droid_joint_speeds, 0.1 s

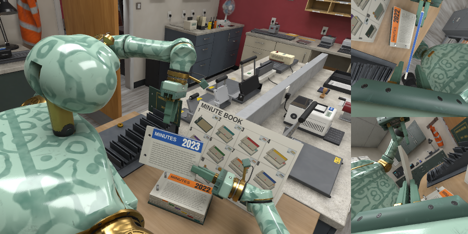R joints 71 34 -87 83 -29 82 -106, 412 -13 189, -45 88 13, 78 46 -42, 6. L joints 124 35 -99 98 -85 114 -33, 394 120 310, -28 -17 -94, -81 -48 33, 32. Torso joints 369. Base. Camera -22 -406 715, 55 66 -51, 79 -60 8

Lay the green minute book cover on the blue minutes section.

[0.18, 0.11, -0.33, 0.00, 0.20, -0.14, 0.84, 1.00, 0.21, 0.13, -0.40, -0.46, -0.38, 0.41, -1.02, 0.71, 0.000, 0.000, 0.000, 0.00]
